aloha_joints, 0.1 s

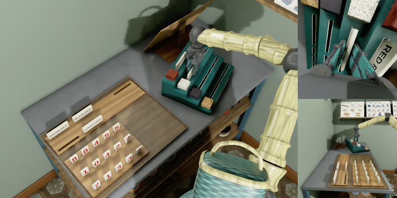R joints 146 45 20 92 -53 -68 77, 787 -481 129, 1 0 -100, 87 50 1, 22. Torso joints 499. Base. Camera -47 293 1337, 52 -31 -80, -52 -85 0
[2.542, 0.788, 0.352, 1.597, -0.920, -1.189, 1.337, 0.20, 0.499, 0.000, 0.000, 0.000]

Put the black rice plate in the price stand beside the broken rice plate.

[2.564, 0.781, 0.365, 1.581, -0.905, -1.229, 1.331, 0.20, 0.499, 0.000, 0.000, 0.000]
